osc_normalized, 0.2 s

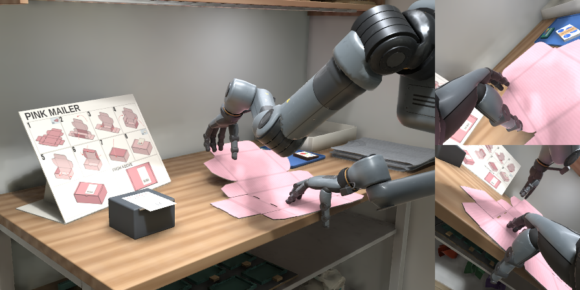R 439 90 794, 33 11 -94, 88 32 35, 96, tips 17 -13 122, 29 107 123, 6 110 124, -18 107 121. L 728 194 907, 3 -3 -100, -100 -5 -3, 83, tips 17 3 124, 28 -96 125, 6 -96 125, -17 -97 121. Base. Camera -636 923 1292, 87 -44 -23, -45 -89 1

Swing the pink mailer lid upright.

[0.000, 0.000, 0.000, 0.000, 0.000, 0.000, -0.87, 0.000, 0.000, 0.000, 0.000, 0.000, 0.000, 0.000, -0.006, 0.002, 0.000, 0.000, 0.000, 0.054, 0.055, 0.025, 0.020, 0.011, 0.205, -0.73, 0.000, 0.000, 0.000, 0.000, 0.000, 0.000, 0.000, 0.000, 0.000, 0.000, 0.000, 0.000, 0.000, 0.000, 0.000]
